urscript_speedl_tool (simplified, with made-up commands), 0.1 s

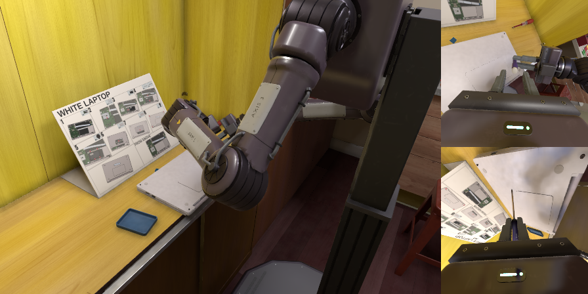R 5 638 1004, -77 62 -14, 54 53 -65, 12. L -17 565 927, 16 70 70, 83 -48 29, 36. Base. Camera 1501, 3 54 84, 100 -5 0

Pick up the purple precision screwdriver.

right: speedl(in_tool([0.000, 0.000, 0.000, 0.00, 0.00, 0.00]), a=5)
right: rq_move(239)
left: speedl(in_tool([0.000, 0.000, 0.000, 0.00, 0.00, 0.00]), a=5)
left: rq_move(171)
set_base([0.000, 0.000, 0.00])
